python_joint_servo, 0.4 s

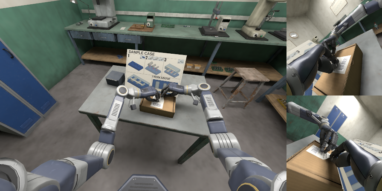R joints 27 49 -32 46 102 -83 -86, 600 -111 84, 11 65 -75, 18 73 66, 0, tips 16 41 124, 24 49 125, 6 49 125, -10 43 56, -22 42 51. L joints -9 34 -1 70 65 -70 -67, 562 -71 80, 17 -55 -82, -24 78 -58, 0, tips 15 -40 122, 23 -48 125, 6 -51 126, -10 -40 66, -22 -39 60. Torso joints 552. Base. Camera 113 3 594, 69 2 -73, 3 -100 0
right.servo_j([0.464, 0.863, -0.558, 0.797, 1.779, -1.449, -1.507])
right.gripper.move(0.000)
right.move_thumb(0.016, 0.041, 0.124)
right.move_index(0.024, 0.049, 0.125)
right.move_middle(0.006, 0.049, 0.125)
right.move_ring(-0.010, 0.043, 0.056)
right.move_little(-0.022, 0.042, 0.051)
left.servo_j([-0.163, 0.598, -0.012, 1.217, 1.135, -1.219, -1.177])
left.gripper.move(0.000)
left.move_thumb(0.015, -0.040, 0.122)
left.move_index(0.023, -0.048, 0.125)
left.move_middle(0.006, -0.051, 0.126)
left.move_ring(-0.010, -0.040, 0.066)
left.move_little(-0.022, -0.039, 0.060)
torso.move(0.552)
base.move(0.000, 0.000, 0.000)

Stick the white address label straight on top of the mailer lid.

right.servo_j([0.462, 0.868, -0.557, 0.791, 1.781, -1.452, -1.508])
right.move_thumb(0.024, 0.083, 0.096)
right.move_index(0.015, 0.025, 0.111)
right.move_middle(0.004, 0.030, 0.112)
right.move_ring(-0.011, 0.042, 0.056)
right.move_little(-0.021, 0.042, 0.051)
left.servo_j([-0.166, 0.590, -0.012, 1.202, 1.140, -1.209, -1.196])
left.move_thumb(0.015, -0.041, 0.124)
left.move_index(0.024, -0.051, 0.125)
left.move_little(-0.021, -0.039, 0.060)
